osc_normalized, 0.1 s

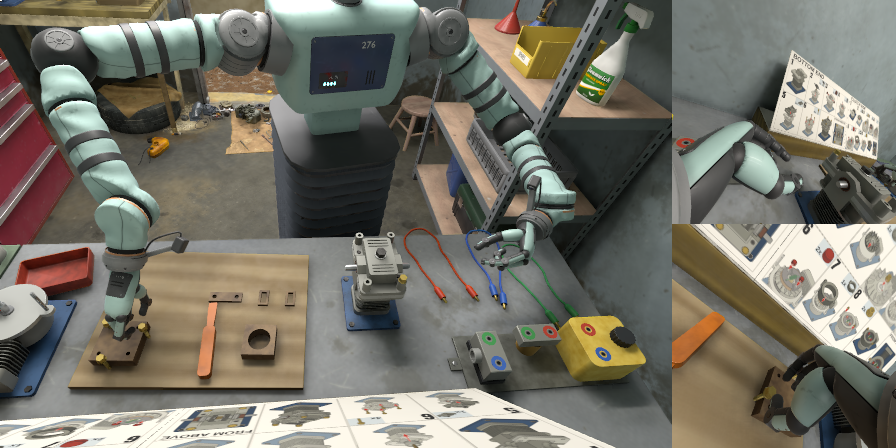R 470 -500 66, 0 0 -100, 88 -47 0, 12, tips 14 22 91, 14 57 92, 5 36 62. L 542 134 157, -20 -95 -26, -98 21 0, 12, tips 13 -22 104, 13 -56 105, 5 -37 62. Base. Camera 871 -292 678, -65 24 -72, 29 96 6

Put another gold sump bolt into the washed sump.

[0.001, 0.004, 0.001, 0.000, 0.000, 0.000, 0.70, 0.000, 0.000, 0.000, 0.000, 0.000, 0.000, 0.000, 0.000, 0.000, 0.000, 0.000, 0.000, 0.000, 0.000, 0.000, 0.71, 0.000, 0.000, 0.000, 0.000, 0.000, 0.000, 0.000, 0.000, 0.000, 0.000, 0.000, 0.000]
